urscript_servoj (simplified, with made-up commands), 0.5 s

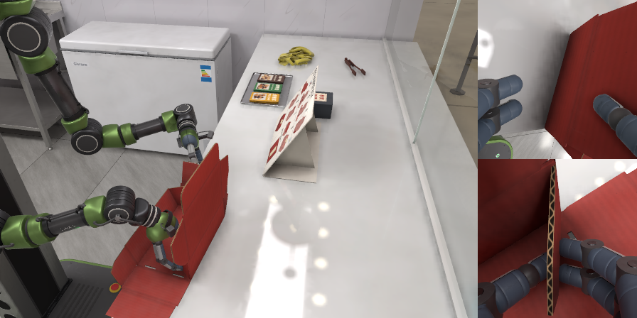R joints -21 2 102 2 -54 132, 593 -89 821, 46 -30 -84, -56 -83 -2, 0, tips 0 -8 142, 12 8 145, -12 6 142. L joints 29 5 94 90 -95 87, 550 231 884, 43 -64 -64, 11 -67 74, 61, tips 0 40 146, 12 -38 147, -12 -38 146. Torso joints 586. Base. Camera 905 -690 1661, -19 78 -60, 98 22 -1
right: servoj([-0.3578, 0.0426, 1.7886, 0.0423, -0.9399, 2.3062])
right: rq_move(255)
right: set_thumb([0.000, -0.008, 0.142])
right: set_index([0.012, 0.008, 0.145])
right: set_middle([-0.012, 0.006, 0.142])
left: servoj([0.4980, 0.0935, 1.6391, 1.5664, -1.6618, 1.5133])
left: rq_move(133)
left: set_thumb([0.000, 0.040, 0.146])
left: set_index([0.012, -0.038, 0.147])
left: set_middle([-0.012, -0.038, 0.146])
set_torso([0.586])
set_base([0.000, 0.000, 0.0000])

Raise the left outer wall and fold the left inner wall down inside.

right: servoj([-0.3561, 0.0381, 1.7741, 0.0455, -0.9319, 2.3045])
right: set_thumb([0.000, 0.000, 0.139])
right: set_index([0.012, 0.002, 0.142])
right: set_middle([-0.012, 0.004, 0.142])
left: servoj([0.3503, 0.2072, 1.5073, 1.6389, -1.6447, 1.4517])
left: rq_move(129)
left: set_thumb([0.000, 0.041, 0.146])
